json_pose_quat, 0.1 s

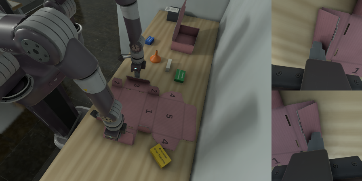R 420 -182 53, 1 0 -100, 1 -100 0, 0. L 418 185 53, 1 0 -100, 1 -100 0, 0. Base. Camera 560 -401 714, -15 58 -80, 97 26 0
{"right": {"position": [0.420, -0.182, 0.053], "rotation": [0.000, -1.000, -0.006, -0.003], "gripper": 0.000}, "left": {"position": [0.418, 0.185, 0.053], "rotation": [0.001, 1.000, 0.006, 0.006], "gripper": 0.000}, "base": [0.000, 0.000, 0.000]}

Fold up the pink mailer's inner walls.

{"right": {"position": [0.422, -0.216, 0.043], "rotation": [-0.001, -1.000, -0.005, -0.001]}, "left": {"position": [0.418, 0.219, 0.043], "rotation": [-0.001, 1.000, 0.006, 0.005]}}
